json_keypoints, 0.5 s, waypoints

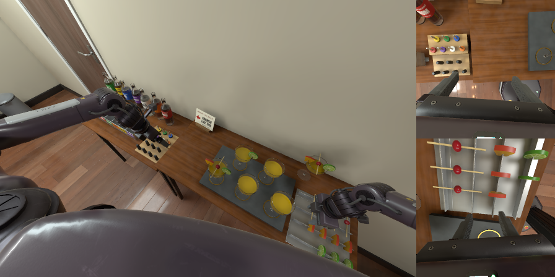R 333 -386 107, 0 -1 -100, -100 8 0, 52. L 473 342 243, 27 -13 -96, -43 -90 0, 110. Base. Camera 125 17 820, 57 14 -81, 23 -97 0
{"right": {"points": [333.4, -385.1, 227.2, 369.6, -388.6, 107.3, 297.3, -382.9, 107.2]}, "left": {"points": [440.7, 357.4, 357.5, 445.1, 283.2, 243.1, 500.5, 400.8, 242.7]}, "base": [0.0, 0.0, 0.000]}

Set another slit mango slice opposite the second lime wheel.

{"right": {"points": [299.3, -415.6, 195.8, 334.0, -425.9, 75.8, 264.2, -406.2, 75.8]}, "left": {"points": [441.1, 357.5, 357.4, 445.4, 283.1, 243.1, 500.8, 400.7, 242.6]}, "base": [0.1, 0.2, 0.000]}
